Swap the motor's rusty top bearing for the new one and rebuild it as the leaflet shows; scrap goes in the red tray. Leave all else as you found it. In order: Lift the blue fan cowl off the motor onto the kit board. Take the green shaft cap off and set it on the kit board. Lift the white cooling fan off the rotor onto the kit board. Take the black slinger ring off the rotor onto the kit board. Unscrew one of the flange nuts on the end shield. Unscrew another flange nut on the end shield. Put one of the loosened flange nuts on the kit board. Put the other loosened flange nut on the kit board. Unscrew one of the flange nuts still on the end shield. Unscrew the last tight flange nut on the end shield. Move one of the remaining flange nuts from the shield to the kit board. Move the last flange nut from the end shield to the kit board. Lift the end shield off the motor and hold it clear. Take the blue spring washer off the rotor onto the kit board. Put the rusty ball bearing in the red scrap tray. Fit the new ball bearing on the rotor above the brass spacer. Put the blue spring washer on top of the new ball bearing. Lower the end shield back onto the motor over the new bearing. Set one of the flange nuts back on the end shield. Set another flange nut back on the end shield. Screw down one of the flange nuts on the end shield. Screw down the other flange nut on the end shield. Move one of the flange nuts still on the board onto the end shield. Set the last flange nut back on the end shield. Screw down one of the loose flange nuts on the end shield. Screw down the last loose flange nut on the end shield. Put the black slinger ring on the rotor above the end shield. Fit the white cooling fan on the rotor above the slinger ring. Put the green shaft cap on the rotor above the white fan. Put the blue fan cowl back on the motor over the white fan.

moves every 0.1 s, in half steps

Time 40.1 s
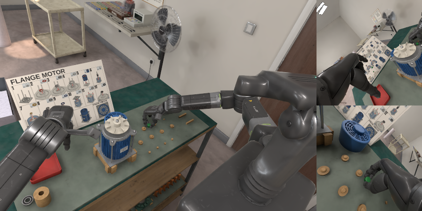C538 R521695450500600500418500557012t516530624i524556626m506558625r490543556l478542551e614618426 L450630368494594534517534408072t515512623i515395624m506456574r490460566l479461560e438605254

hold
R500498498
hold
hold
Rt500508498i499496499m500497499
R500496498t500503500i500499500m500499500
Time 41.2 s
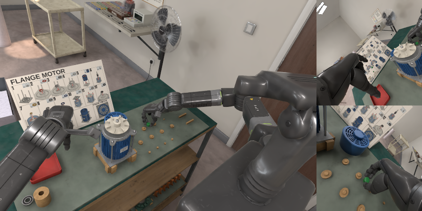C538 R519688448500600500418500557018t515527625i525559626m506561626r490543556l478542551e614616426 L450630368494594534517534408072t515512623i515395624m506456574r490460566l479461560e438605254

R464414445t500492499i499513499m500510499r500499502l501498504e482464505
R455402434t500495500r500500505l500499503
R455400430t500498500r500499504l501498505
R455400430t500501500i500502500r500499507l500500503
R455400432l500500503
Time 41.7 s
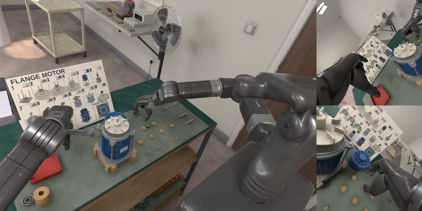C538 R508664431500600501418499557034t515522624i524571625m506571625r490541563l478540556e608606427 L450630368494594534517534408072t515512623i515395624m506456574r490460566l479461560e438605254

R455400432r500499504l500500502e446446496
R455400430r500500502
R453400428
R452406426r500500501l501500501
R448424420
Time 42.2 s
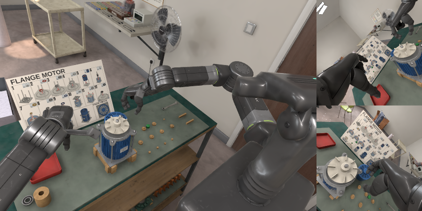C538 R495640413500600501418500557033t515523624i524571625m506571625r490540566l479540558e593593425 L450630368494594534517534408072t515512623i515395624m506456574r490460566l479461560e438605254

R443446411e418460475
R448488420l500499501e424476476
R459522437
R479544464
R495540488
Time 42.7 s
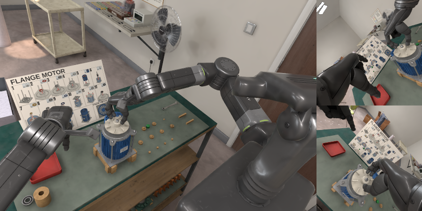C538 R484641397500600501418500557033t515523624i524571625m506571625r490540566l478539560e576589420 L450630368494594534517534408072t515512623i515395624m506456574r490460566l479461560e438605254

R504526498
hold
hold
hold
hold
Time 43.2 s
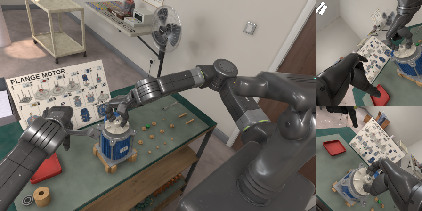C538 R485644397500600500418500557033t515523624i524571625m506571625r490540566l478539560e576591420 L450630368494594534517534408072t515512623i515395624m506456574r490460566l479461560e438605254

hold
Rt500503500i500497500m501497500
R504500502t500504500i500496500m501496500
R504502500i500496500m500496500
R504502500t500504500i500496500m500495500
R504502498i500496500m499500500
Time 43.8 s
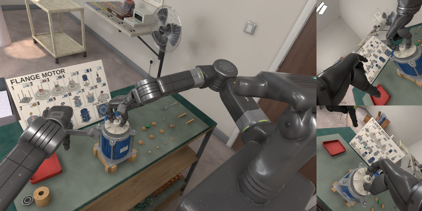C538 R485644397500600500418500557025t515527624i524566625m506567625r490540566l478539560e576592420 L450630368494594534517534408072t515512623i515395624m506456574r490460566l479461560e438605254

R504502500t500503500i500496500m500501500
Rt500498500i500496500
Rt500504499i499498499m500496499r500500499
Rt501513497i498495498m500492498r500500497l501501498
Rt502521494i498491497m500489497
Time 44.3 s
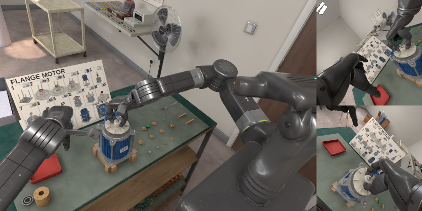C538 R485645397500600500418500557021t515528624i524564625m506566625r490540565l479539559e576592420 L450630368494594534517534408072t515512623i515395624m506456574r490460566l479461560e438605254

Rt502518495i499492498m500491497r500500497l501500497
Rt501513496i499493498m500493497r500500497l501500498
R502494498r500500497l500500498
R502490498r500500497l500500498
R502486500r500500497l500500498
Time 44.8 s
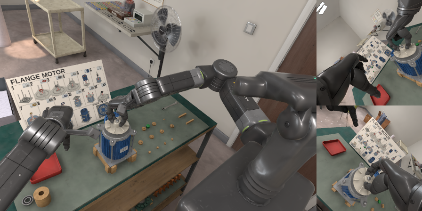C538 R485644397500600500418500557020t515529624i524564625m506566625r490540560l479540555e576592420 L450630368494594534517534408072t515512623i515395624m506456574r490460566l479461560e438605254

R502482500t501516495i499492498m500492497l500501498
R504478498t501518494i499491497m499491496r500501497l500501498
R504476498t502520493i499490497m499490496l500501498
R504480498t501513496i499494498m500493497l500501498
R502476500r499501499
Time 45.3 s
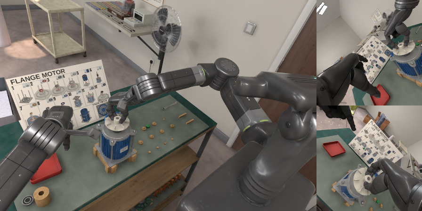C538 R485640397500600500418500557020t515530624i524563625m506565625r490541557l478541552e576590420 L450630368494594534517534408072t515512623i515395624m506456574r490460566l479461560e438605254

R502470500l500501499
R502468500r500501499
R504478500
R504490500
R504496500r500501499
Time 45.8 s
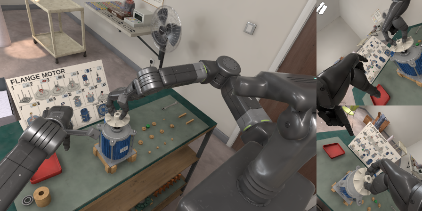C538 R485635397500600500418500557020t515529624i524563625m506565625r490542556l478542551e576588419 L450630368494594534517534408072t515512623i515395624m506456574r490460566l479461560e438605254

Re500492498
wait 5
R504498500
hold
R504498500
hold
hold
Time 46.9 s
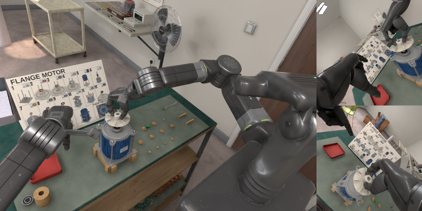C538 R485635398500600500418500557020t515529624i524563625m506565625r490543556l478542551e577587419 L450630368494594534517534408072t515512623i515395624m506456574r490460566l479461560e438605254

hold
R510494521 L525502520494500498500t500498501i500508502
R519490544 L547508540489498493500t500493502i500513502
R528488572 L570514560485498493500t500488501i500516497
R533494589 L579516568483496491500t500487501i500512494
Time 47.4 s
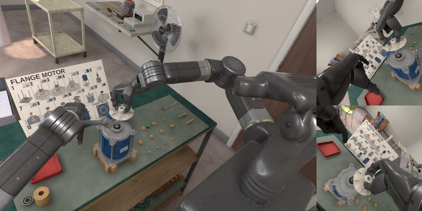C538 R488634408500600500418500557020t515529624i524563625m506565625r490543556l478542551e582588421 L460633376498597526519526405056t515504625i515411624m506456574r490460566l479461560e437604265

R536508599 L583516571481496490500t500490500i500510487e503482621
R534528597e551526516 L581516569481496490500i501511485e513478617
R533548589t501514496m499492497e545532514 L581520567483496491500t500498497i501511489e519482616
R532558583e541534511 L577526564485496491500t500495492i501508495
R530570577t502517495i499493498m499491497 L564540553483496491500t501489484i501502499
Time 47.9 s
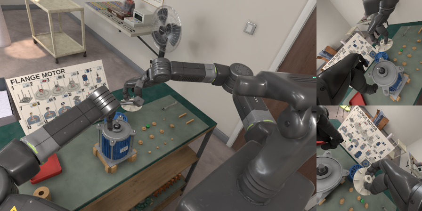C538 R496645432500600500418500557020t515529624i524563625m506565625r490543556l478542551e595595425 L480639394506599510525508403036t516492621i516427608m506456574r490460566l479461560e440600295

R526576572t501514496i499494498m500492497 L547552540483496491500t500489484i500502500
R523580568t502517495i499493498 L526552522489498493500t500490489
R523584564t502519494i498491498m500490497 L509548507t499501501i500503499
R522588558t502520493i498491497m500490496 L500526498t500495500i501508497m500500498r500499498l500500498
R518590550t502521493i498489497m500488496e506540500 L500508494500500500500t501498498i500501500m499500500r500499500l500500499
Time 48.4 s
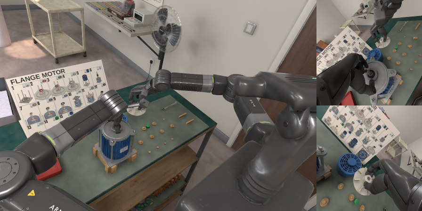C538 R502667449500600500418500557019t515530624i524563625m506565625r490543556l478542551e600607427 L485650398510599503526500403023t515482609i517432606m506456573r490460565l479461559e443605306

R515596541e496540500 L500498496t501499497i500498501m500500501
R512594531e494542498 Lt500501498m500500501r500500501l500500501
R509590519e490546497 Lt500498499
R503570510e488536497
R502552502e488526497
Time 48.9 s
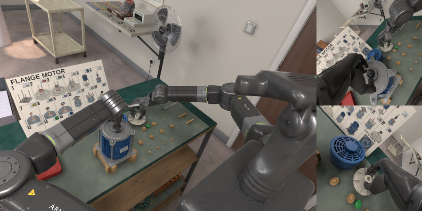C538 R504689456500600500418500557019t515530624i524563625m506565625r490543556l478542551e599617426 L485650398510599502526500403022t516479606i517428608m506456574r490459566l478461560e443605306

R502536500t501514496i499493498m500492497
R500516498
hold
Rt501516495
Rt501515496i499494498 Lm500501500
hold
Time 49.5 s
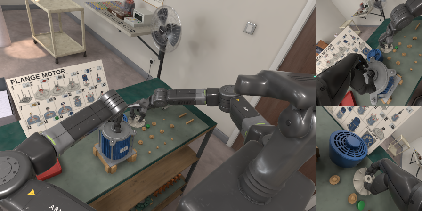C538 R505693456500600500418500557020t515529624i524563625m506565625r490543556l478542551e598620426 L485650398510599502526500403021t516478606i517428608m506457574r490459566l478461560e443604306

Rt500508498i499497499m500496498 L500502496
Rt500501500i500500501m500500501 L500512496
R500496498t500499500i500501500m500501500 L500518498
R500494498t500499500i500502500m500502500 L500516498
R500486498t500498499i500502499m500502499 L500510498m500499500
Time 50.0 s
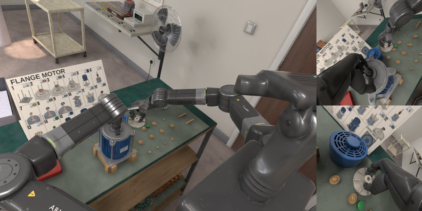C538 R505692456500600500418500557024t515527624i524565625m506567625r490543556l478542551e598620426 L485653398510599502526500403021t516478606i517428608m506457574r490459566l478461560e443606306

R500468498t500498500i500503500m500503500
R500448498t500496500i500504500m500503500
R502432498t500497500i500504500r500499502l500499502 L500500496
R500432498r500499503l501498503
R500440498r500498507l501498506
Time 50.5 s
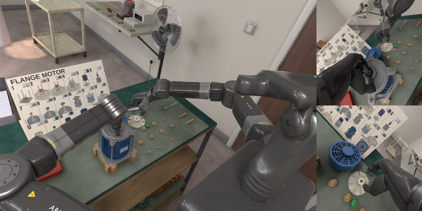C538 R504679456500600500418500557032t515523624i524569625m506570625r490542558l478540553e600615427 L485654398510599503526500403021t516478606i517428607m506456574r490459566l478461560e443607306

R500462496l500499503 Li499499501
R500480498r500499503
Rr500500502l500500502
Ri499501500r500500502
hold
Rr500500502l500500502 Lm500501500
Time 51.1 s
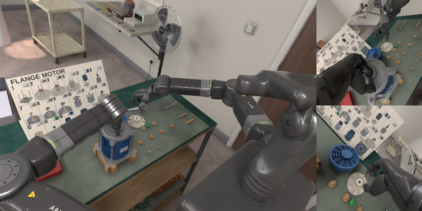C538 R504675456500600500418500557032t515523624i523571625m506570625r490540565l478540558e601613427 L485654398510599503526500403021t516478606i517428607m506456574r490459566l478461560e443607306

Rr500500502
R498498496
hold
R498498496e492492501
Re498492500
hold
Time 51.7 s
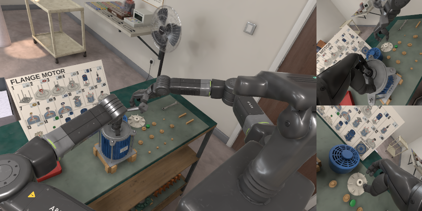C538 R504676456500600500418500557032t515523624i523571625m506570625r490540566l478540559e600612427 L485654398510599503526500403021t516478606i517428607m506457574r490459566l478461560e443607306

Lm500499500
R500498498 Lt501498501i500502501
L500498498t501496500i501505500
Lt501496500
Lt500496500i500505500
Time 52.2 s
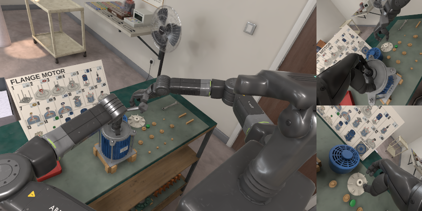C538 R504675456500600500418500557032t515523624i523571625m506570625r490540566l478540559e600612427 L485654398510599502526500403016t517475606i517432607m506456574r490459566l478461560e443606306

Li500505500
L500496496t500498500
Lt500501499i500501499
Lt500499498i500503498m500500498r500500498l501500498
L500498498t500498499m500500497r500500497
